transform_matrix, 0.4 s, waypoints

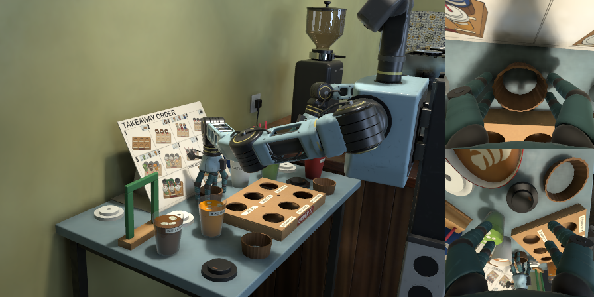R 356 -289 128, 20 28 -94, -82 57 -1, 87, tips 19 -51 131, 19 52 131, -19 52 131, -19 -52 131. L 549 -3 26, 0 0 -100, -4 -100 0, 87, tips 19 51 131, 19 -51 131, -19 -51 132, -19 51 132. Base. Camera -102 1223 612, 43 -85 -30, -89 -46 4
right matrix: -0.534 -0.821 0.201 0.356 -0.772 0.571 0.279 -0.289 -0.344 -0.006 -0.939 0.128; gripper: 0.087; thumb: 0.019 -0.051 0.131; index: 0.019 0.052 0.131; middle: -0.019 0.052 0.131; ring: -0.019 -0.052 0.131
left matrix: 0.999 -0.044 0.001 0.549 -0.044 -0.999 -0.001 -0.003 0.001 0.001 -1.000 0.026; gripper: 0.087; thumb: 0.019 0.051 0.131; index: 0.019 -0.051 0.131; middle: -0.019 -0.051 0.132; ring: -0.019 0.051 0.132
base: 0.000 0.000 0.000

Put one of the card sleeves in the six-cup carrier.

right thumb: 0.019 -0.052 0.131; index: 0.019 0.051 0.131; middle: -0.019 0.051 0.131; ring: -0.019 -0.051 0.131
left matrix: 0.999 -0.041 0.000 0.549 -0.041 -0.999 -0.016 -0.003 0.000 0.016 -1.000 0.027; gripper: 0.066; thumb: 0.019 0.040 0.131; index: 0.019 -0.040 0.132; middle: -0.019 -0.040 0.132; ring: -0.019 0.040 0.132
